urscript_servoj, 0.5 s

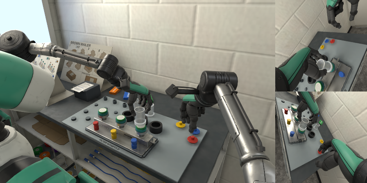R joints 132 74 -103 108 109 -68 -7, 493 -259 185, 1 0 -100, 75 66 0, 34, tips 15 22 124, 24 71 126, 6 72 125, -10 40 66, -22 39 60. L joints 138 21 -111 102 94 -54 56, 495 -64 162, 1 1 -100, -88 48 0, 33, tips 15 -22 125, 21 -70 125, 4 -70 126, -12 -64 122, -28 -66 109. Torso joints 220. Base. Camera -6 -434 564, 71 54 -45, 59 -80 -2
servoj([2.3009, 1.2934, -1.8012, 1.8821, 1.8961, -1.1867, -0.1294]) # right
rq_move(165) # right
set_thumb([0.015, 0.022, 0.124]) # right
set_index([0.024, 0.071, 0.126]) # right
set_middle([0.006, 0.072, 0.125]) # right
set_ring([-0.010, 0.040, 0.066]) # right
set_little([-0.022, 0.039, 0.060]) # right
servoj([2.4055, 0.3578, -1.9417, 1.7853, 1.6366, -0.9406, 0.9733]) # left
rq_move(166) # left
set_thumb([0.015, -0.022, 0.125]) # left
set_index([0.021, -0.070, 0.125]) # left
set_middle([0.004, -0.070, 0.126]) # left
set_ring([-0.012, -0.064, 0.122]) # left
set_little([-0.028, -0.066, 0.109]) # left
set_torso([0.220])
set_base([0.000, 0.000, 0.0000])

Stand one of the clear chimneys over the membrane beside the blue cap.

set_thumb([0.015, 0.023, 0.124]) # right
set_index([0.024, 0.071, 0.125]) # right
set_middle([0.006, 0.071, 0.125]) # right
set_little([-0.021, 0.039, 0.060]) # right
servoj([2.3925, 0.3428, -1.9476, 1.7754, 1.6265, -0.9391, 0.9768]) # left
rq_move(205) # left
set_thumb([0.016, -0.034, 0.122]) # left
set_index([0.021, -0.063, 0.124]) # left
set_middle([0.005, -0.065, 0.125]) # left
set_base([0.000, 0.000, 0.0004])
